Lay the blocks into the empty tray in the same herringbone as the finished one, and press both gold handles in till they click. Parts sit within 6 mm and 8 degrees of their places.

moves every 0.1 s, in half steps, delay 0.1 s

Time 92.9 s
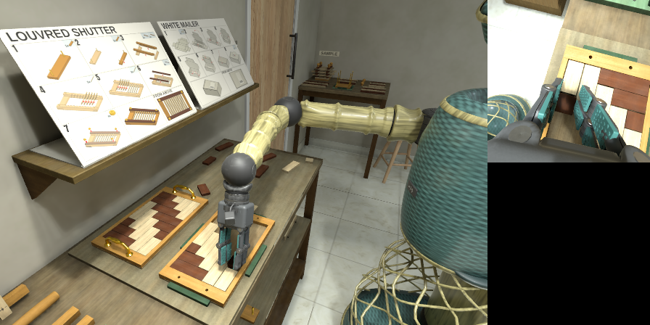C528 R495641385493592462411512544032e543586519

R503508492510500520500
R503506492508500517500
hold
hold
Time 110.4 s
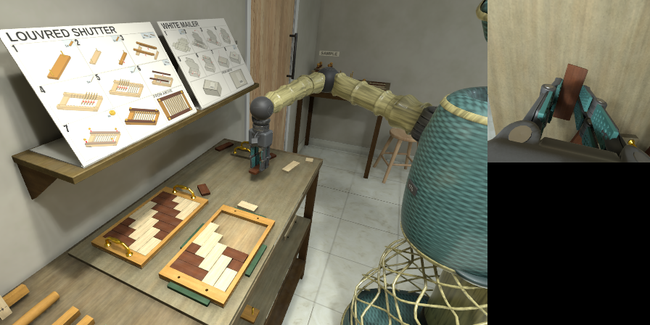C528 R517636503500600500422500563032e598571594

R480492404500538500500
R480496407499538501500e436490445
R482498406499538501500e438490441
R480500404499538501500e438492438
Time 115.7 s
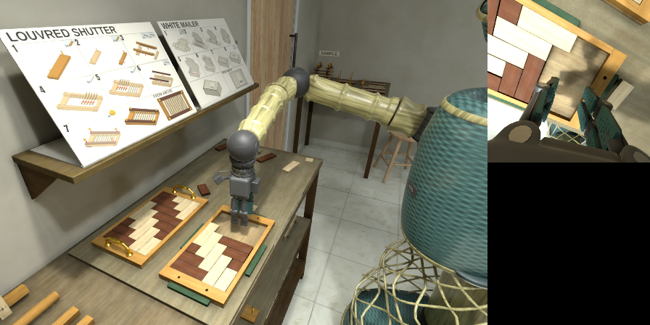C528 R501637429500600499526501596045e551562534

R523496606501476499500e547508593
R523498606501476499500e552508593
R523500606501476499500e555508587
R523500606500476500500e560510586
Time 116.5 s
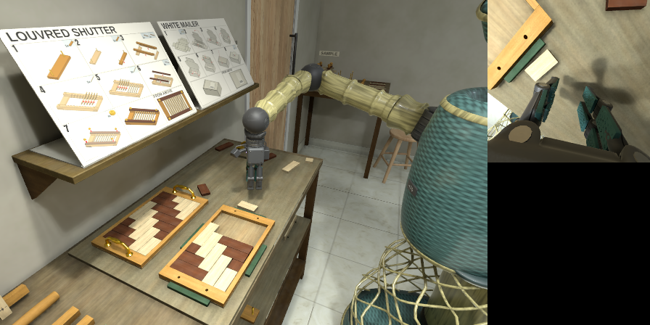C528 R511636475500600499490501600045e575564573

R525500604501476499500e571516566
R524500603501476499500e574514563
R524500603501476499500e578512562
R522498602500476500500e574518554
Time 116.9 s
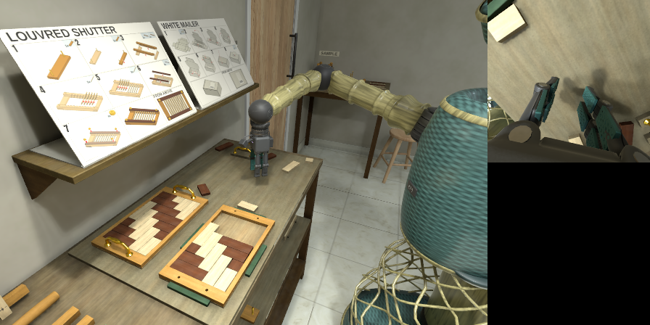C528 R517636497500600500472501596045e591567588

R522498602500476500500
R525500604503476500500
R525504604503476500500
R524506603501476499500
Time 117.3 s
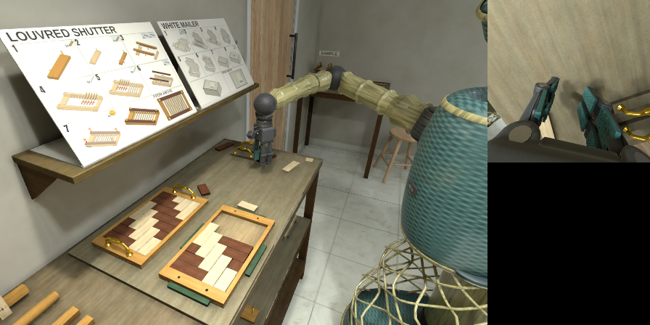C528 R522636520500600500455500589045e609571600

R521514600501478499500e572524534
R520520593500480500500e568526530
R518524576500482500500e556520522
R514522557501486499500e538516514
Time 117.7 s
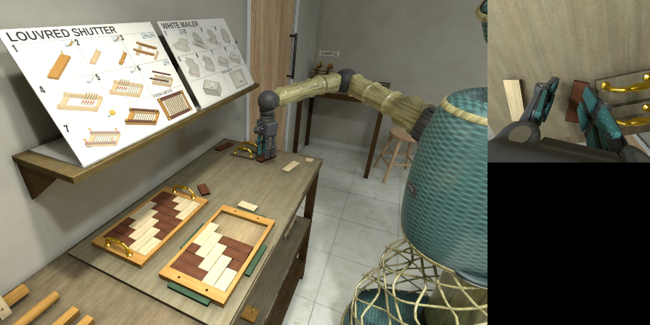C528 R526640541500600499441501581045e625575607

R508518536503492500500
R503512519501496501500
R502506509500498500500
hold
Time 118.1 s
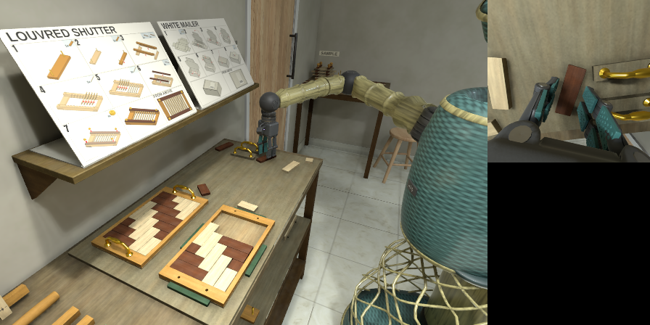C528 R528644548500600500436500577045e631578610

hold
R500500497
R500500497
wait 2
R501510499
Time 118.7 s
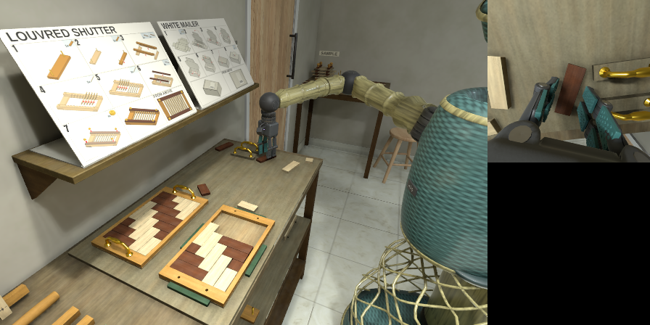C528 R528644549500600500436500577045e631578610

R501520499500498500500
R500520500
R500510500
hold
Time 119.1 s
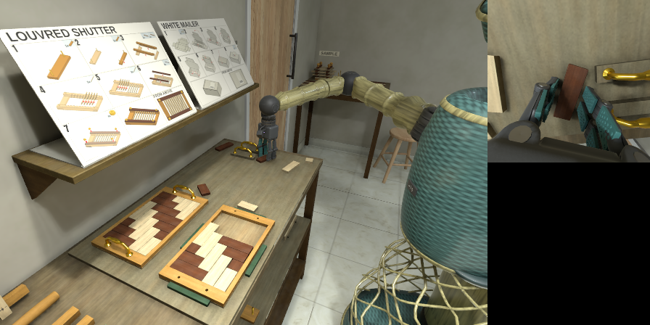C528 R528647549500600500436500577045e631579610

hold
hold
R499500499500500500460
R499500499500500500460
R500498500500500500460
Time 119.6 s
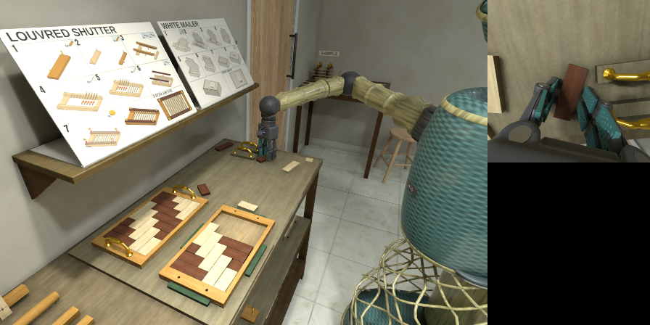C528 R528648549500600500436500577045e631579610

R503498500500500500467
R501496499
R499482493500502500500
R495464486500504500500
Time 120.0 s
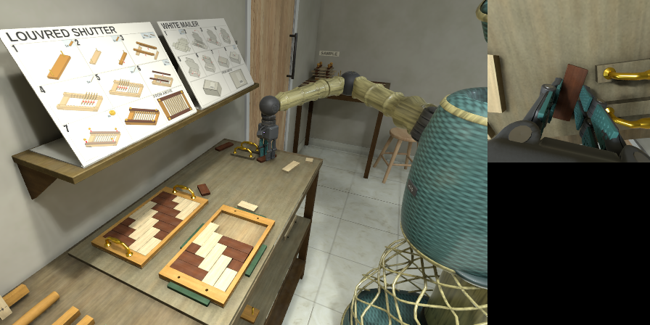C528 R528647549500600499436500577032e631579610

R493454469501508499500
R488454448501512499500
R481462426501518501500
R476472408500522500500e435480473
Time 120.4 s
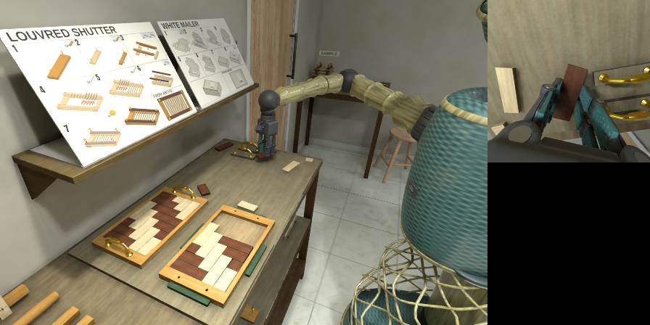C528 R526639542500600500440500580032e627575608

R473482400500524500500e422486465
R472490398500526500500
R474494397499526501500
R474496397499526501500
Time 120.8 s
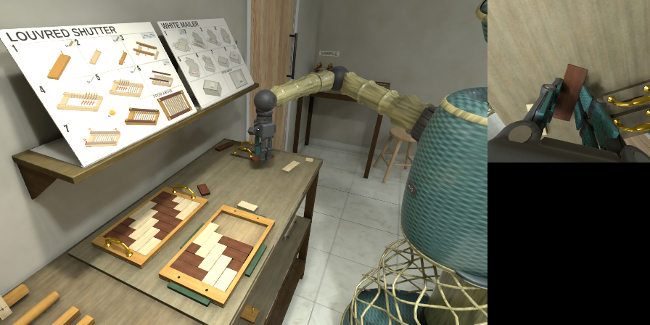C528 R521635522500600501456500590032e611571601

R472498395499526501500
R471500397500524500500e422490447
R474500397500524500500
R475500398499526501500
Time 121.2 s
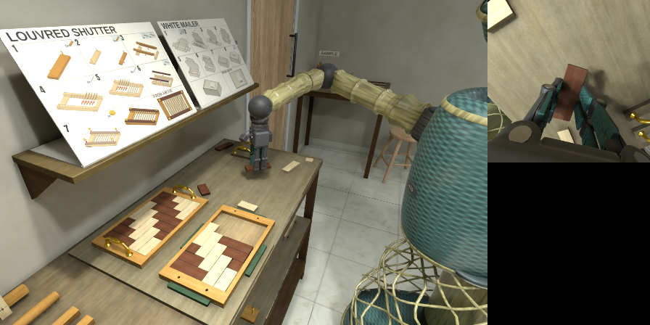C528 R515634500500600500474500596032e594567590

R474498397499526501500
R474498397499526501500
R474500397499526501500e434494430
R473500400499524501500e437496428
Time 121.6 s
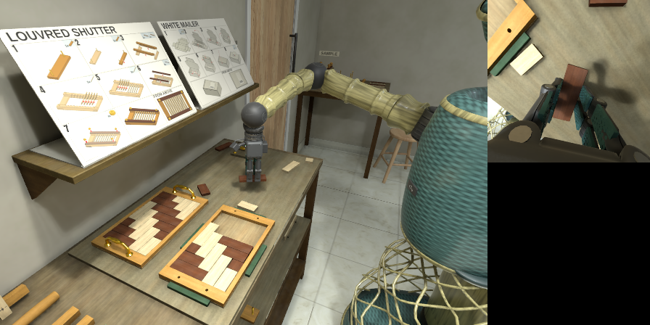C528 R509634477501600500493500600032e578563575

R473500400500524500500e438494424
R473500400500526500500e441490418
R474500397499526501500e446492417
R475500398500524503500e450496418
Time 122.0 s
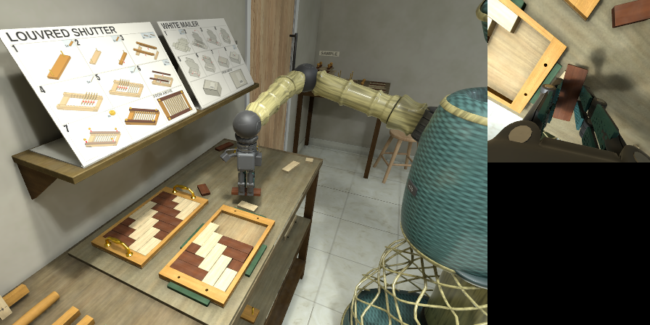C528 R503635455501600500512500599032e564562558

R475504398500524503500
R473510400499526501500
R474516410499524501500
R478520420499520501500
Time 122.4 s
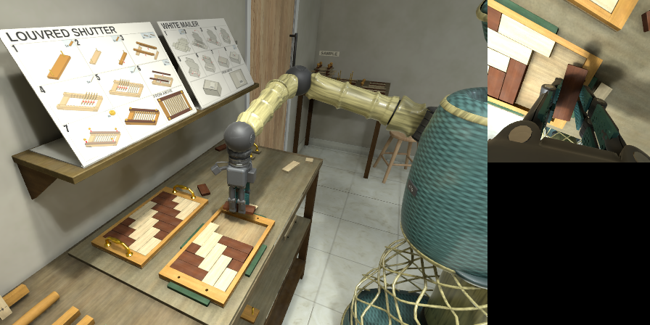C528 R498636433501600500531500595032e553561539

R483520434499516501500
R488520451500512500500
R494514473500506500500e490514477
R496510487499504501500
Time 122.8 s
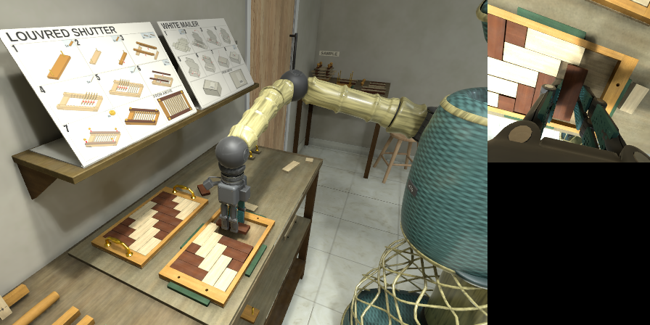C528 R494640419501600500543500590032e547563525

hold
hold
hold
hold
hold
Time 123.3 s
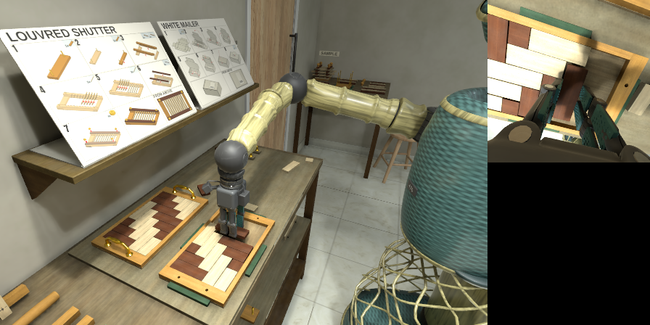C528 R493641417500600499544500590032e547564524

hold
R500504500
R500510500
R501512499
R501510499
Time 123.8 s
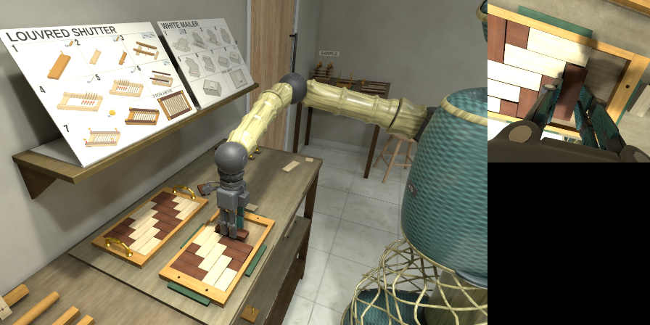C528 R493643417500600500544500590032e547565524

R497506497
R494506497
R496504498
hold
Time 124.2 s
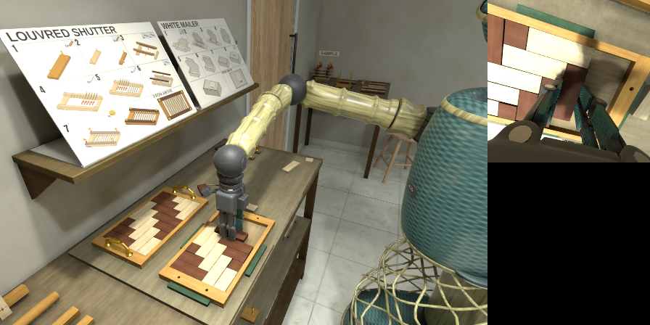C528 R493644417500600500544500590032e546566523

hold
R500500497500500500513
R500500497
hold
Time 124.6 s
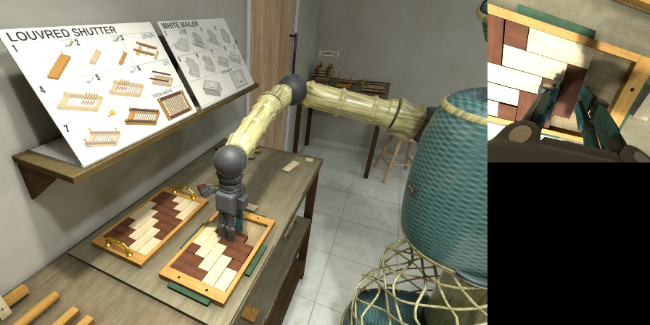C528 R492644416500600499544500590045e546566523

hold
R501498504
R499488520501496504500
R497476541504490507500
R493470566505486512500
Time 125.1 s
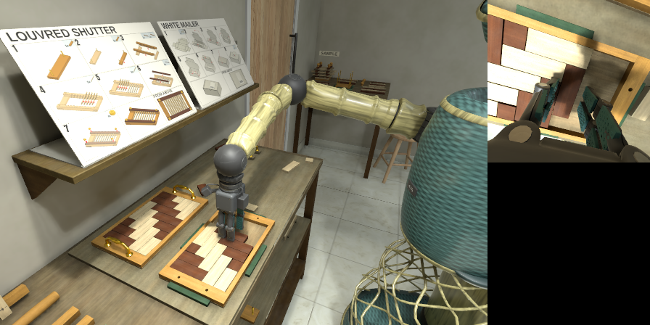C528 R492644418499600500543501590045e547565524

R490470585506480516500
R490476599506478519500e540478583
R489478607506476519500e547486593
R489486613506476519500e552492596
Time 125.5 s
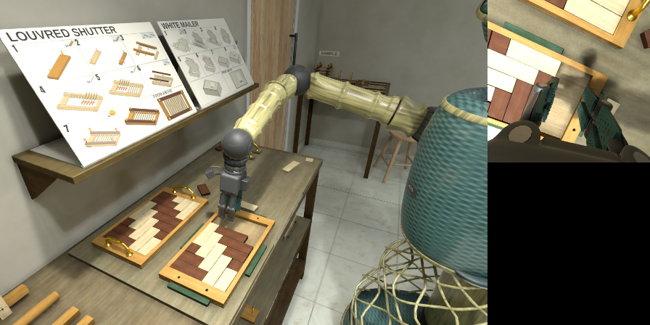C528 R490638435487599503530501595045e553559538

R489490613506474522500e558496596
R489492610505474523500
R491494614503476521500
R491496614502476520500
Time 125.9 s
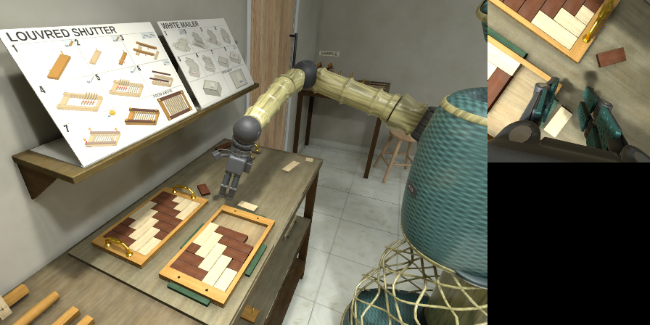C528 R488635460471596503511501599045e566558560

R489496610500476521500
R488496608500476521500e584528592
R489498610499474523500e589536589
R491498609498474521500e595534584
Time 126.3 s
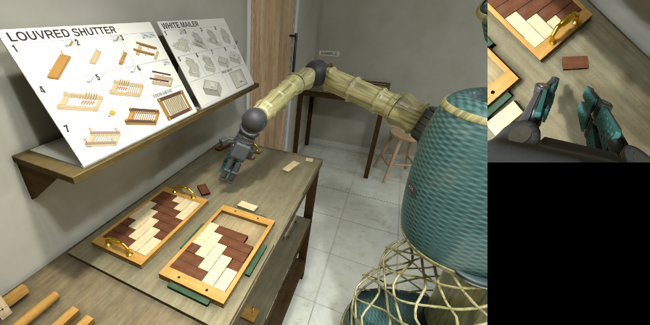C528 R486634484456590496493501600045e583562580

R492498610498476521500e598534578
R491498609496476522500e595540568
R489498607493476522500
R489500610492474521500
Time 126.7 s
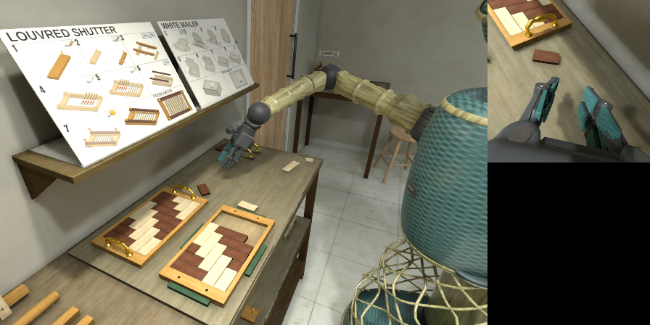C528 R483634508444581485474500597045e604570597

R489498610492474521500
R491498609493476520500
R491498609492474518500e567536529
R491498606494474511500e547534519
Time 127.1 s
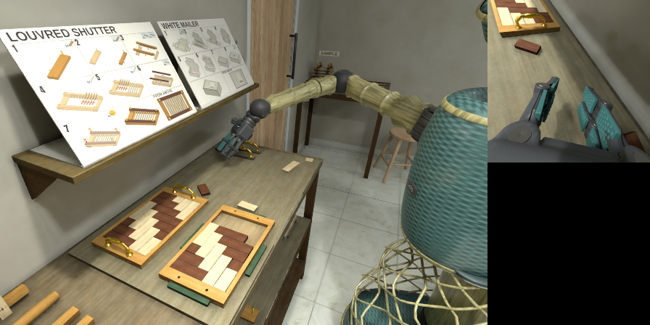C528 R481634532437571469456500590045e622577607

R491500606498476504500e526532511
R491502603500476500500
R492510604500474500500
R494518600501476501500
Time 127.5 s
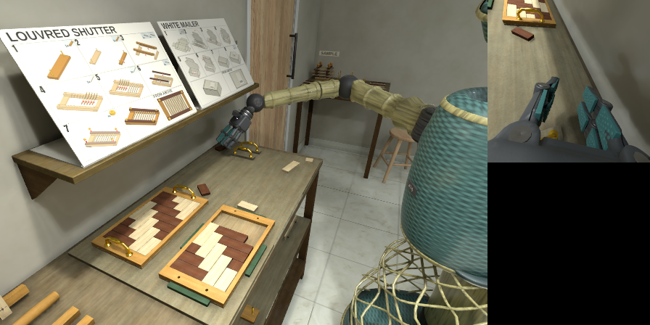C528 R479634555440567456441501581045e630584610

R493522590501478501500
R494522571500482500500
R495520548500488500500
R497518527503492500500
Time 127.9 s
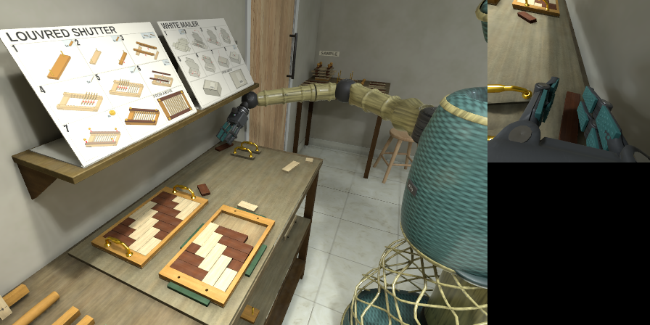C528 R478638575448566446428501570045e627588609

R498510513
R498504504
R500500500
R500498500500500500500
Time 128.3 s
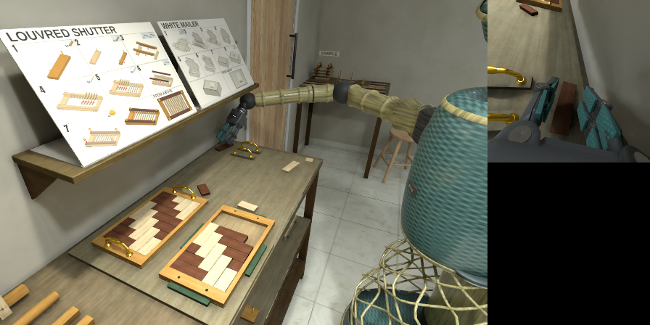C528 R477641579450567445426500567045e626589609

hold
hold
hold
R501510499
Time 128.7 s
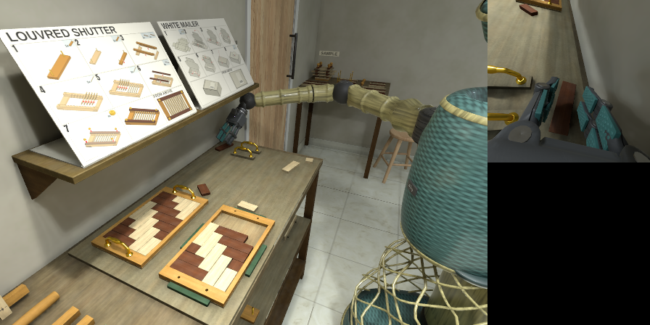C528 R477641580450567445426500567045e625589609

R500520500
R500518500
R500508500
hold
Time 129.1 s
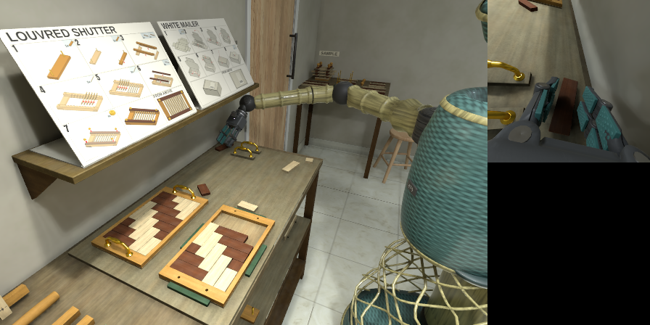C528 R477645580450567445426500567045e625590608

R501498501
hold
hold
R500498497
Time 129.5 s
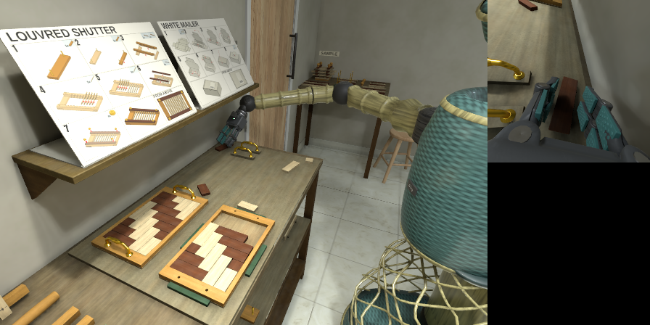C528 R477645580450567445426500567045e625591608

hold
R499498496
R499498496
hold
hold
